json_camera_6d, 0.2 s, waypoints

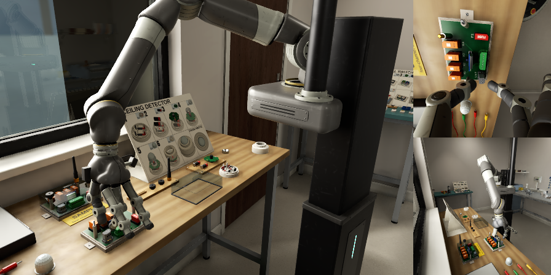R -260 214 819, -3 99 17, 80 13 -59, 23, tips 0 -24 176, 30 124 157, 0 22 178, -30 125 157. Base. Camera 550, 1 -95 -32
{"arm": {"position": [-0.260, 0.214, 0.819], "rotation": [0.599, -0.117, 0.792, 0.800, 0.126, -0.586], "gripper": 0.023, "thumb": [0.000, -0.024, 0.176], "index": [0.030, 0.124, 0.157], "middle": [0.000, 0.022, 0.178], "ring": [-0.030, 0.125, 0.157]}, "base": [0.000, 0.000, 0.000]}

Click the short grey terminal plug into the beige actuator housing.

{"arm": {"position": [-0.260, 0.224, 0.822], "rotation": [0.570, 0.076, 0.818, 0.809, 0.121, -0.575], "gripper": 0.024, "thumb": [0.000, -0.024, 0.176], "index": [0.030, 0.125, 0.158], "middle": [0.000, 0.021, 0.178], "ring": [-0.030, 0.125, 0.157]}, "base": [0.000, 0.000, 0.000]}
